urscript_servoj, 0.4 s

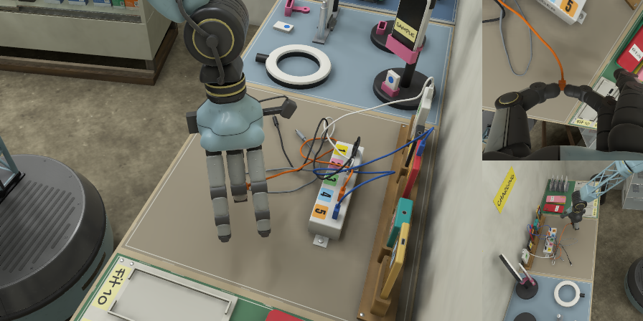R joints 10 47 8 90 -26 35 81, 842 -108 93, 16 -16 -97, 39 -90 21, 5, tips 0 -16 158, 30 100 174, 0 12 160, -30 100 174. Torso joints 521. Camera 1022 -598 721, -23 64 -73, 94 33 -1
servoj([0.1822, 0.8234, 0.1424, 1.5748, -0.4467, 0.6126, 1.4081])
rq_move(246)
set_thumb([0.000, -0.016, 0.158])
set_index([0.030, 0.100, 0.174])
set_middle([0.000, 0.012, 0.160])
set_ring([-0.030, 0.100, 0.174])
set_torso([0.521])

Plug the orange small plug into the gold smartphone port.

servoj([0.2521, 0.8008, 0.1697, 1.5627, -0.4366, 0.3808, 1.4857])
rq_move(255)
set_thumb([0.000, -0.003, 0.150])
set_index([0.030, 0.096, 0.176])
set_middle([0.000, -0.008, 0.148])
set_ring([-0.030, 0.097, 0.175])
